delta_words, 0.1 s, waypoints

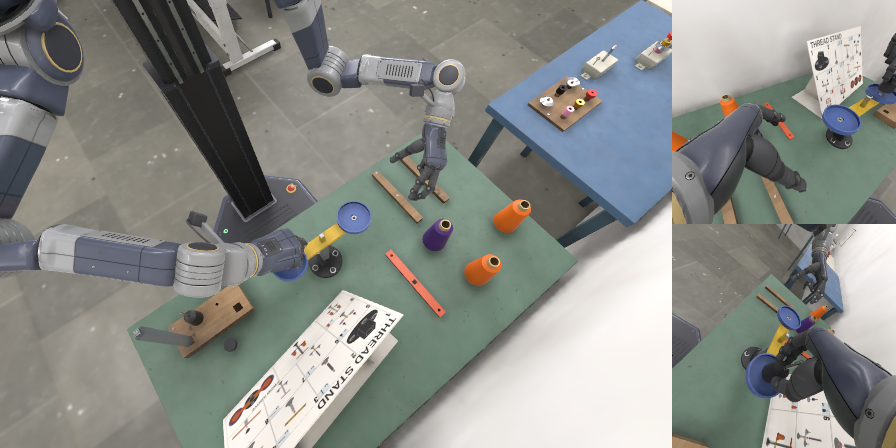R -119 672 218, 3 100 2, 80 -4 60, 23, tips 16 27 124, 25 65 125, 6 65 125, -10 43 56, -22 42 51. L 158 697 429, -56 79 -23, -38 0 93, 96, tips 15 11 124, 24 -103 125, 6 -104 125, -10 -40 66, -22 -39 60. Base. Camera 900, -1 92 40, 100 1 0

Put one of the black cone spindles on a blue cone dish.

R down 10 away 1 tipaway 0 close 15t503525491i497485495m500487495r500500500l500500500 L right 0t500499500i500498500m500500500r500500500l500500500 B500500500
